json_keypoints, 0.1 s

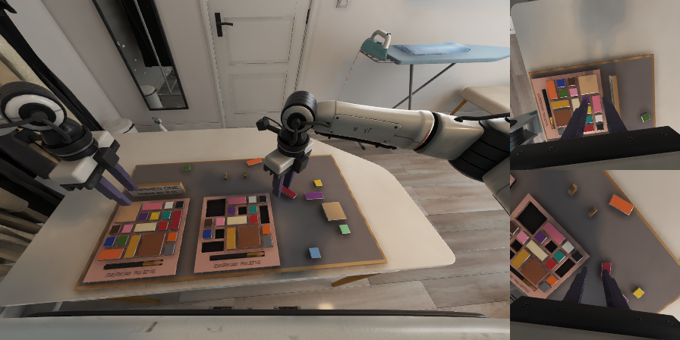R 441 -82 867, 0 1 -100, 68 -74 -1, 36. L 395 347 904, 0 0 -100, 100 8 0, 36. Base. Head 0 50. Camera 147 0 1303, 64 0 -77, 0 -100 0
{"right": {"points": [441.4, -83.1, 986.7, 422.1, -61.2, 866.9, 460.2, -102.7, 866.4]}, "left": {"points": [394.9, 347.2, 1024.3, 423.4, 349.4, 904.4, 367.4, 344.8, 904.2]}, "base": [0.0, 0.0, 0.000], "head": [0.001, 0.871]}

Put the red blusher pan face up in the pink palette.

{"right": {"points": [454.8, -103.9, 982.8, 434.1, -84.6, 862.8, 474.9, -123.3, 862.7]}, "left": {"points": [395.0, 347.1, 1024.3, 423.4, 349.4, 904.4, 367.4, 344.9, 904.2]}}
